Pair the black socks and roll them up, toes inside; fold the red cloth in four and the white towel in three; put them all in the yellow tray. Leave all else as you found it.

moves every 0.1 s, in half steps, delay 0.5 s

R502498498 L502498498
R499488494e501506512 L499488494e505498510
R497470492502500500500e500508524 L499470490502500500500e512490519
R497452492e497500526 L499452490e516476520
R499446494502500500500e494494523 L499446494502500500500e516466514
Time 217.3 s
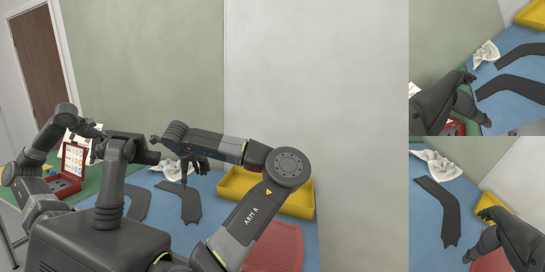C515 R485582409500600500542500591096t515488623i521606624m504606625r487607622l472604602e545548352 L391568439500600500458500409096t515512623i521394624m504394625r487393622l472396602e324574413

R502454496e494490517 L500452498e509464505
R502468502e495490513 L502464502e504468500
R504482504498500500500e499492508 L504480504498500500500e497472494
R504496504e501506510 L507496505e495488494
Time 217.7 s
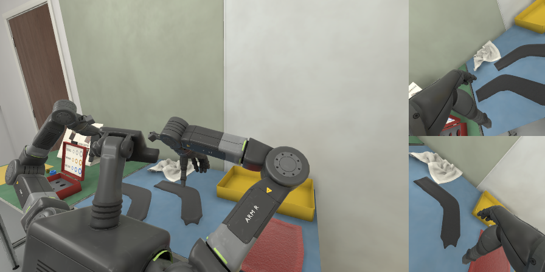C515 R485577408500600501542499591096t515488623i521606624m504606625r487607622l472604602e545549354 L390564438501600501458501409096t515512623i521394624m504394625r487393622l472396602e325573415

R504502502
L502502500500500502500
R502494498500500500500
L499494494500500500500
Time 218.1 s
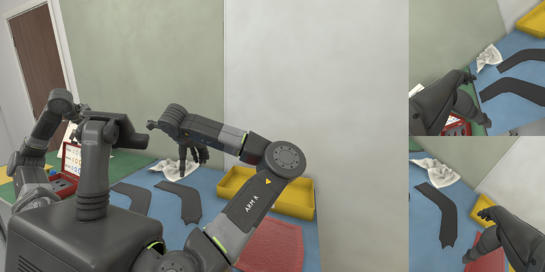C515 R485568408500600501542499591096t515488623i521606624m504606625r487607622l472604602e544546357 L390555438501600501458501409096t515512623i521394624m504394625r487393622l472396602e327566416

L499494494
R498498496500502502500
R496502498498502504500 L502496498
R492504497499502508500
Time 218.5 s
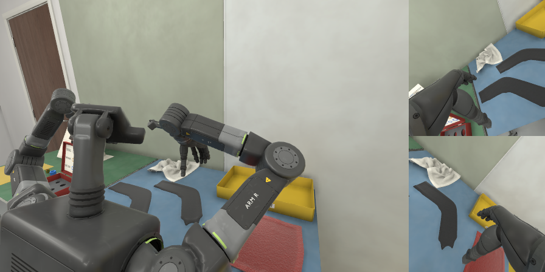C515 R485569409500600500542500591096t515488623i521606624m504606625r487607622l472604602e544548358 L391556439500600500458500409096t515512623i521394624m504394625r487393622l472396602e327564416

R487506495497504514500e500502500
R483508494496508519500e502498496
R479510492494510521500e500498498
R475514491493512525500e500502500
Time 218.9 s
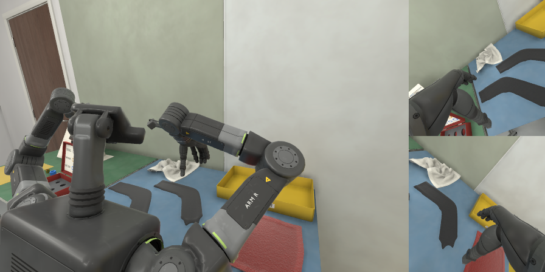C515 R485569408499600500543501590096t515488623i521606624m504606625r487607622l472604602e544547359 L390556439500600500458500409096t515512623i521394624m504394625r487393622l472396602e327564416

R471514491491514529500e502504500
R467516489487518533500e504506500
R463514488486522538500e504506500
R460512484482524540500e506510499
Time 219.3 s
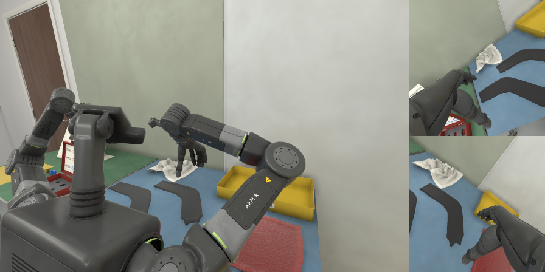C515 R481571408489599497546508588096t515488623i521606624m504606625r487607622l472604602e544548358 L391556439500600500458500409096t515512623i521394624m504394625r487393622l472396602e327564416

R456510482478528542500e504510502
R454508483474532545500e506510499
R452502481471536547500e504508500
R452502479465540548500e504512500
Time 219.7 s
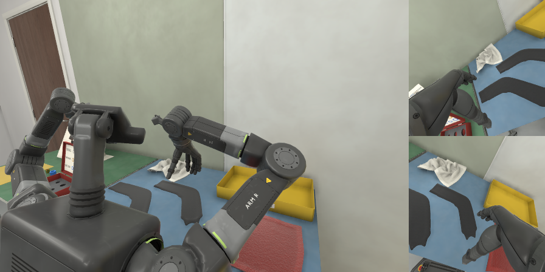C515 R474574406467594492552525581096t515488623i521606624m504606625r487607622l472604602e545548358 L391555439500600500458500409096t515512623i521394624m504394625r487393622l472396602e327564416

R452496481459546548500e504512504
R454490483451550547500e504512504
R456486484445552548500e506510499
R456480486439554549500e506508497
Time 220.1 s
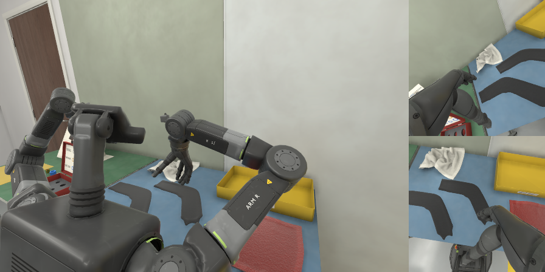C515 R463576403437577489556555563096t515488623i521606624m504606625r487607622l472604602e545550358 L391555439500600500458500409096t515512623i521394624m504394625r487393622l472396602e327564416

R461476488432556547500e504510500
R465472492426558544500e508516499
R470470497420558542500e506518501
R474468503412558541500e506514499
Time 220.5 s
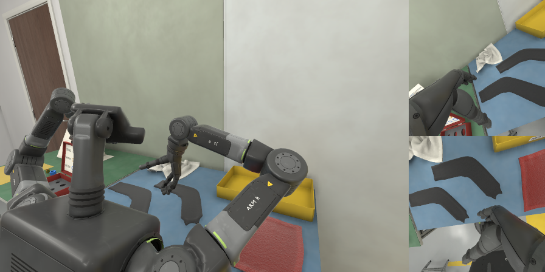C515 R451574400412547495545587521096t515488623i521606624m504606625r487607622l472604602e546552358 L390556439500600500458500409096t515512623i521394624m504394625r487393622l472396602e327564416

R479468508404558540500
R483464514399554539500
R488464517393552537500
R494466523387550538500
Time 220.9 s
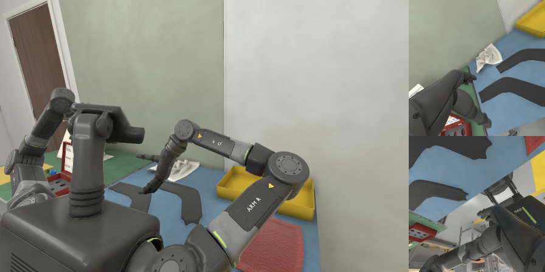C515 R442568399404519518510592461096t515488623i521606624m504606625r487607622l472604602e548554358 L390555439500600500458500409096t515512623i521394624m504394625r487393622l472396602e327564416

R501470528385544538500
R506470536381542538500
R507470544380540541500
R504466556386542546500
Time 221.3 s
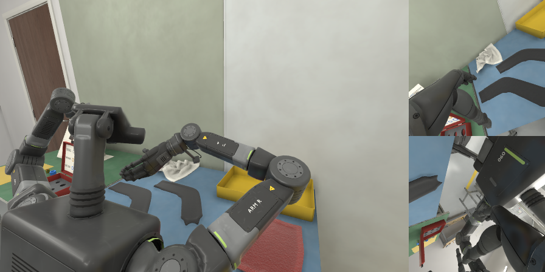C515 R438562402411514544469551420096t515488623i521606624m504606625r487607622l472604602e549557358 L391555439500600500458500409096t515512623i521394624m504394625r487393622l472396602e327564416

R499472564418546541500e496500504
R495482567449548527500e491488507
R496496561465548516500e487484509
R502510556469550507500
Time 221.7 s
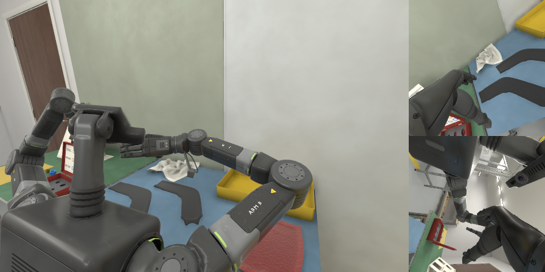C515 R438556409422534552438467429096t515488623i521606624m504606625r487607622l472604602e550560357 L391555439500600500458500409096t515512623i521394624m504394625r487393622l472396602e327564416

R509524549468548503500
R510528535464544502500e489492511
R508530515458540502500
R506536499456536503500e489490509
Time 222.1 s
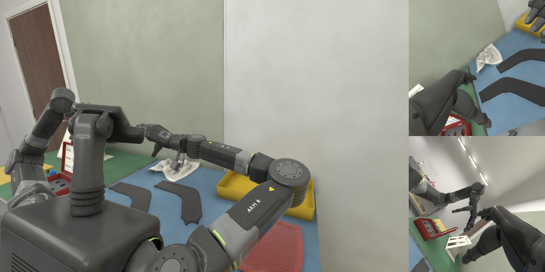C515 R438552425429546552442419492096t515488623i521606624m504606625r487607622l472604602e550559358 L390555439500600500458500409096t515512623i521394624m504394625r487393622l472396602e327564416

R507540489456534503500e485490512
R508546483456532499500e487490511
R512552477457530494500e487492511
R515550470459528492500e487490509
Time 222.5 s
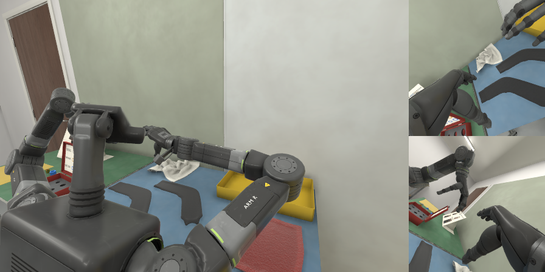C515 R441558435446560559448421533096t515488623i521606624m504606625r487607622l472604602e547556359 L391556439500600500458500409096t515512623i521394624m504394625r487393622l472396602e327564416

R518552462461526490500e487488507
R520550458465524488500e489494509
R524548455466522485500e487494509
R524544455470520485500e489492507
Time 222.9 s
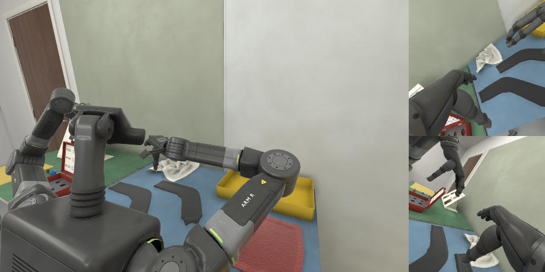C515 R443568433459577548461437568096t515488623i521606624m504606625r487607622l472604602e545554361 L391556439500600500458500409096t515512623i521394624m504394625r487393622l472396602e327564416

R524536455472518485500e487490507
R523532453474516485500e491492507
R524528457478514484500e491494507
R524524461480512484500e491496509
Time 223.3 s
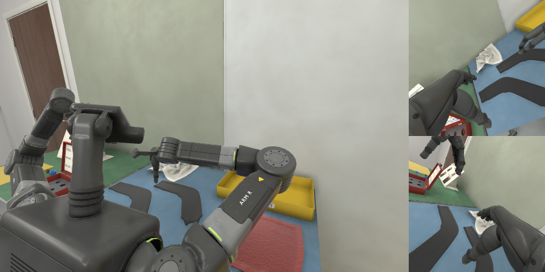C515 R447580424472591531473462588096t515488623i521606624m504606625r487607622l472604602e543552363 L390556439500600500458500409096t515512623i521394624m504394625r487393622l472396602e327564416

R520518464482510486500e492496505
R519516468487508487500e492494503
R515510474489506489500e494498505
R514508478491506491500
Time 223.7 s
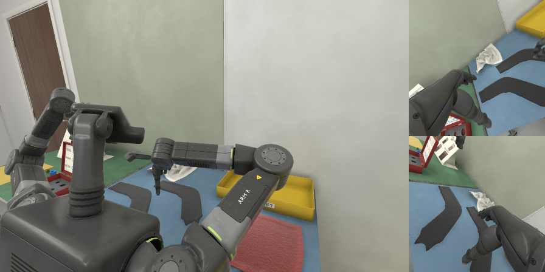C515 R452588414486598515482483597096t515488623i521606624m504606625r487607622l472604602e541551364 L390555439500600500458500409096t515512623i521394624m504394625r487393622l472396602e327564416

R509504485495504494500
R505502489498502496500
R503500494
hold
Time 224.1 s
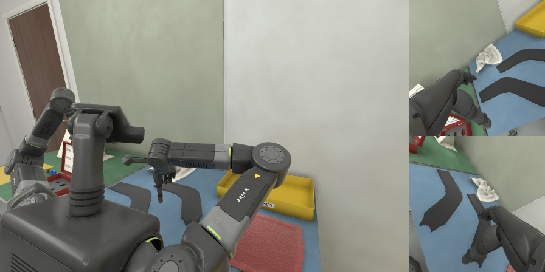C515 R456592408495600505487494599096t515488623i521606624m504606625r487607622l472604602e540550365 L390555439500600500458500409096t515512623i521394624m504394625r487393622l472396602e327564416

hold
hold
hold
hold
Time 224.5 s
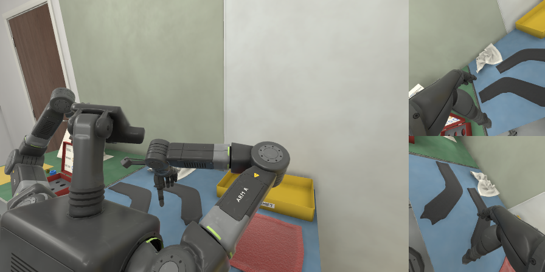C515 R458594405500600500490500600096t515488623i521606624m504606625r487607622l472604602e539549365 L390555439500600500458500409096t515512623i521394624m504394625r487393622l472396602e327564416

R502496496
hold
R502496496
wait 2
R500500498t500501501i500499501m500498500r500498500l500499501 L512508503500496500500t500499500i500501500m500502500r500502500l500501501
R500502498t500507501i500493501m500493500r500493500l500495503 L527522509500492500500t500493501i500507501m500507500r500507500l500505503e502496500
R502506498t500512501i500488501m500488500r500488500l500492504 L546544517500484500500t500489501i500512501m500512500r500512500l500508504e507496505
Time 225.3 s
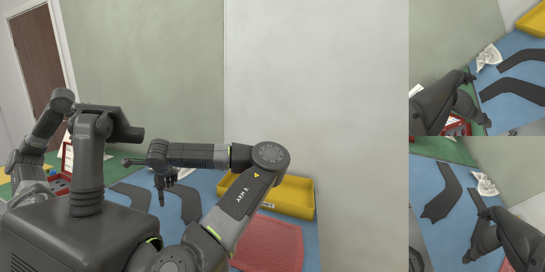C515 R459594404500600500490500600096t515488623i521606624m504606625r487607622l472604602e540549365 L390555439500600500458500409096t515512623i521394624m504394625r487393622l472396602e327564416

R502508496t500515501i500486500m500488500r500488500l501492504 L561558524502478500500t500485501i500514501m500512500r500512500l501508504
R502510496t500513500i500488500m500488500r500488500l501492503 L573570529502474500500t500487500i500512500m500512500r500512500l501508503
R502512498t500512500i500488500m500488500r500488500l500492503 L578576532500474500500t500488500i500511500m500512500r500512500l500508503
R502512498t500513500i500487500m500488500r500488500l500491502 L580576534500472500500t500487500i500511500m500512500r500512500l500509502
R500510498t500511500i500489500m500488500r500488500l500488501 L580574534500472500500t500489500i500510500m500511500r500511500l500512501e556490538
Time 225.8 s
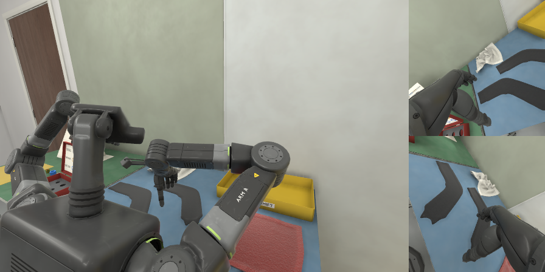C515 R459594404500600500490500600093t515493624i521600625m504601625r488601622l472601604e539550365 L394559441500600499462500408093t515507624i521400625m504399625r488398622l472399604e327564416

R500510498t500503500i500499500m500499500r500494500 L578572532502472500500t500496500i500501500m500500499r500505500l500508500e560488536
R500510496t500507499i500498500m500499500r500496500l500493500 L576572530502472500500t500501500i500502500m500501500l500499500e572496539
R502512496t500502500m500496500l500499500 L576572530500474500500t500502500r500502500l500502500e576500538
R500508498i500497500m500497500l500498500 L569562529502476500500t500495499i500505499m500504500l500504500e567492529
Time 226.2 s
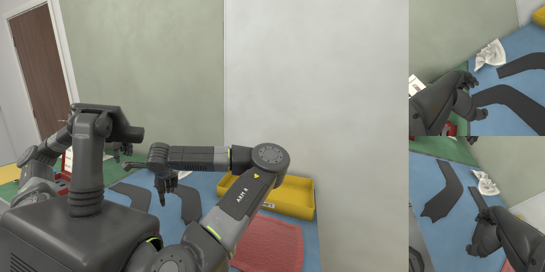C515 R459597404500600500490500600059t515510624i521583625m504585625r488585622l472590609e540551365 L409574448500600499480500402059t515490624i521416626m504415625r488415622l472410609e334564422

R500508498t500506499i500494499m500496499 L552550521502482500500t500498500i500502500m500502500l500500499
R500502498t500499500i500499500m500499500 L533530513502488500500t500498500i500502500l500501500
Rt500498500i500501500m500499500 L517514504t500493500i500504500m500502500
Lt500499500i500499500
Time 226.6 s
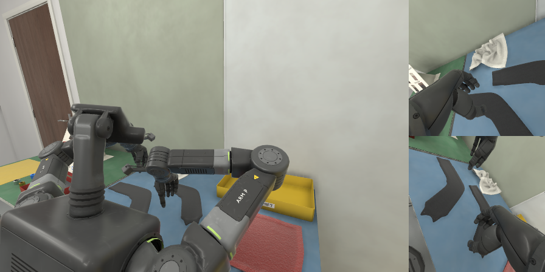C515 R459599404500600500490500600043t515519624i521576625m504579625r488576622l473578609e540552366 L426591455500600499500499400048t515485625i521422626m504420625r488422622l472417609e347563431

Lt500501500i500498500
hold
Lt500502500
hold
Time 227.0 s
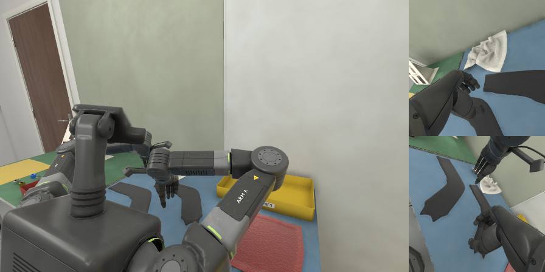C515 R459601404500600500490500600037t515521624i521572625m504575625r488575622l473577609e540553367 L436600460499600500512500401042t515482624i521426625m504423625r488424622l472421609e360563436

L502496498
L502494496
hold
hold
hold
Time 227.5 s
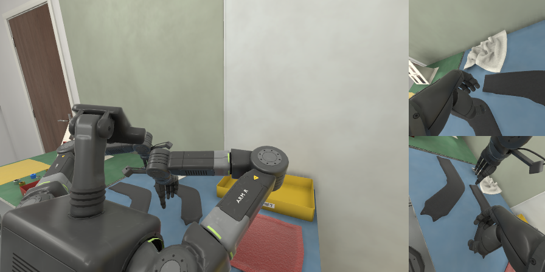C515 R459601404500600500490500600040t515519624i521574625m504575625r488575622l473577609e540553367 L436600460500600500512500401041t515481624i521425625m504425625r488424622l473422609e360563436

B499504501
B496515504
B492530508
R490498499 B489543511
B488549513
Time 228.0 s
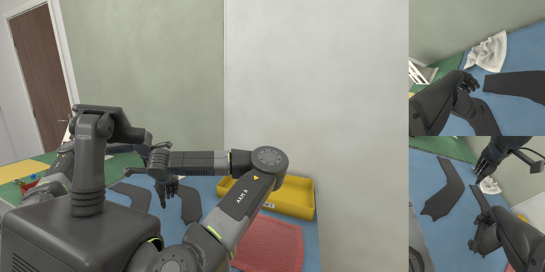C515 R459601404500600500490500600040t515519624i521574625m504575625r488575622l473577609e540553367 L436600459500600500512500401042t515482624i521425625m504425625r488424622l473422609e361563436

L496498500500500498500 B488548512
B490540510
B494525506
hold
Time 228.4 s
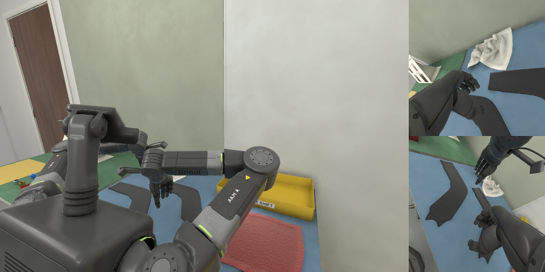C515 R450601406499600500489500599040t515519624i521574625m504575625r488575622l472577609e533553369 L426600461499600500513501401042t515482624i521425625m504425625r488424622l473422609e353563436

hold
hold
L496498498
hold
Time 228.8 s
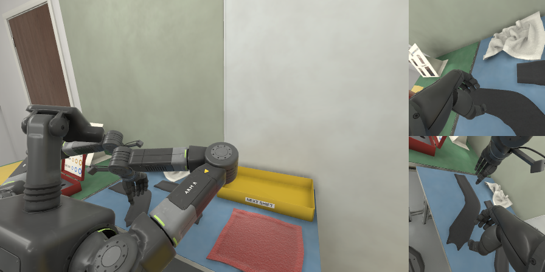C515 R426601411501600500485500599040t515519624i521574625m504575625r488575622l473577609e511553377 L400600465501600500517500401042t515482624i521425625m504425625r488424622l473422609e329563437

hold
hold
hold
R502510498 L502510498
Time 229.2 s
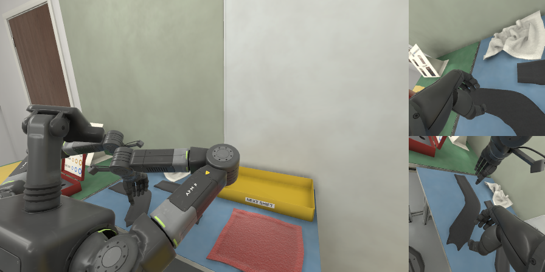C515 R428601411500600500485500599040t515519624i521574625m504575625r488575622l472577609e510554377 L402600465500600500517500401042t515482624i521425625m504425625r488424622l473422609e327563438

R500526498 L500526498
R500546498500498500500 L498550500500498500500
R502562500 L498564500
R502564500 L498568500
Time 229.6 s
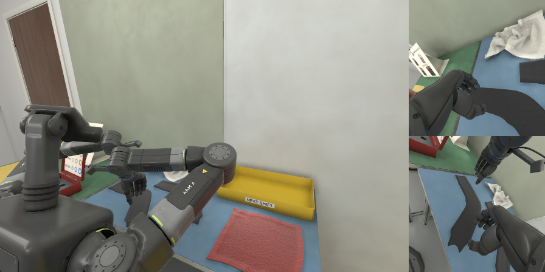C515 R426601411500600500485500599040t515519624i521574625m504575625r488575622l472577609e509553377 L400600465500600500517500401042t515482624i521425625m504425625r488424622l473422609e326563437

R502556498 L500558500500498500500
R500544498 L500546498e500516502
R500534498 L500534496
R500524498 L500522498
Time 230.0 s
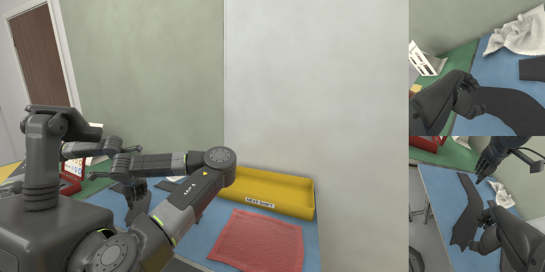C515 R426608411500600500484500599040t515519624i521574625m504575625r488575622l473577609e509556379 L400608465500600500518500402042t515482624i521425625m504425625r488424622l473422609e326566438

R502516498 L500514498
R502506498 L500506498
hold
hold
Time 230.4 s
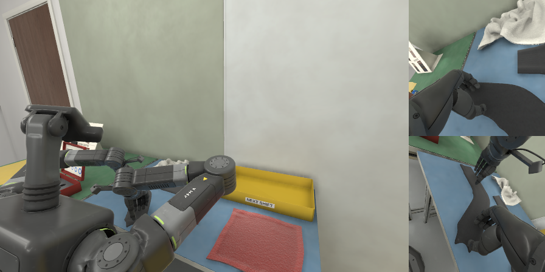C515 R426620411500600500484500599040t515519624i521574625m504575625r488575622l473577609e509564381 L400620466500600500519500402042t515482624i521425625m504425625r488424622l473422609e325572439

hold
R500500498 L502498498
R500502498 L502502498
R500504498 L502504498
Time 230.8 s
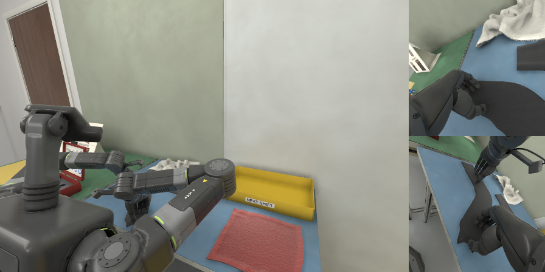C515 R426623411500600500484500599040t515519624i521574625m504575625r488575622l473577609e509567382 L400623466500600500519500402042t515482624i521425625m504425625r488424622l473422609e325573439

R502504498 L500504498
R502504498 L500506498
hold
hold
Ri500501501m500500501 Lm500499501
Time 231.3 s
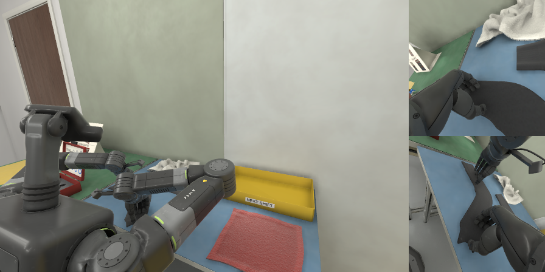C515 R426623411500600500484500599040t515519624i521574625m504574625r488575622l473577609e509567382 L400623466500600500519500402041t515482624i521425625m504425625r488424622l473422609e325573439

R500504498498500500500t500504500i500496500m500496500r500495500l500496500 Lt500495500i500505500m500504500r500505500l500504500
R500504500
R500504502t500504500i500495500m500495500r500495500l500496500 L500504498i500505500m500505500r500505500l500504500
R500504502t500504500i500496500m500496500r500495500l500495500 Lt500496500i500505500m500504500r500505500l500504500
R500504502i500496500m500496500r500495500l500495500 Lt500496500i500505500m500504500r500505500l500505500
R500504502t500504500i500495500m500496500r500495500l500495500 Lt500496500i500505500m500504500r500505500l500505500
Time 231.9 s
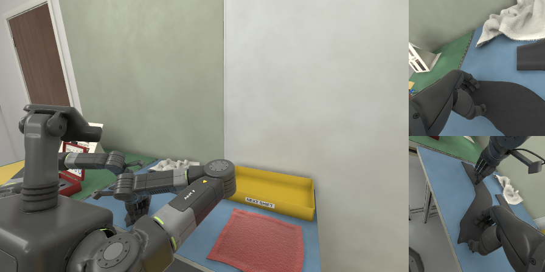C515 R426623411500600501484499599040t515519624i521573625m504574625r488575622l472577609e509568382 L400623466500600501519500402041t515482624i521425625m504425625r488424622l473422609e325574439

R500504502t500504500m500496500r500495500l500495500 Lt500495500i500505500m500504500r500505500l500505500
R500504502t500504500i500496500m500496500r500495500l500495500 Lt500495500i500505500m500504501r500505500l500505500
R500504502t500504500i500495500m500496500r500495500l500494500 Lt500495500i500505500m500504501r500505500l500505500
R500504502t500504500m500496500r500495500l500494500 Lt500494500i500505500m500504500r500505500l500506500
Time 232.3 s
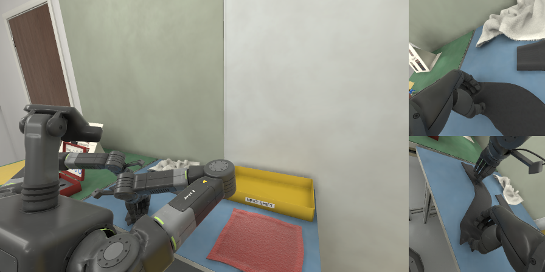C515 R426623412500600501484499599030t515524624i521569625m504569625r488568622l472570609e509568382 L400623466500600500519500402031t515478624i521431625m504431625r488432622l472428609e325574439

R500504500t500504500i500495500m500496501r500494500l500494500 Lt500494500i500505500m500505500r500505500l500506500
R500504500498500500500t500504500i500495500m500496501r500494500l500494500 L500504498t500494500i500505500m500505500r500505500l500506500
R500506502t500504500i500495500m500496500r500494500l500494500 Lt500493499i500505500m500505500r500505500l500506500
R500506502t500505500i500495500m500495500r500494500l501494500 L498504498498502502500t500493499i500505500m500505500r500506500l500506500
